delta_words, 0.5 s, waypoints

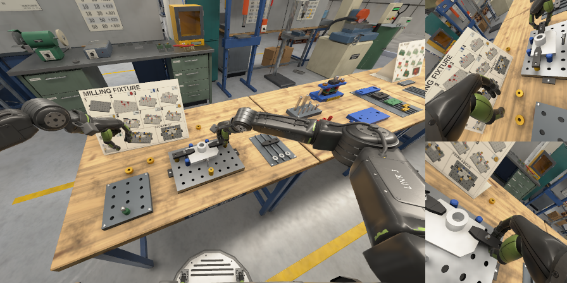R 48 495 479, -3 100 -1, -37 0 93, 21, tips 15 30 124, 23 65 125, 7 65 125, -10 43 56, -22 42 51. L -342 406 379, 0 100 -1, -40 0 -92, 29, tips 15 -25 124, 23 -69 125, 6 -69 126, -10 -40 66, -21 -39 60. Base. Head -1 46. Camera 566, 0 72 69, 100 0 0

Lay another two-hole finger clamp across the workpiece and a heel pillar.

R down 2 tipaway 0 close 14t500507498i500497500m499496499r500499500l500500500 L right 0 tipaway 0t500500500i500499500m500500500r500500500l500500500 B500500500
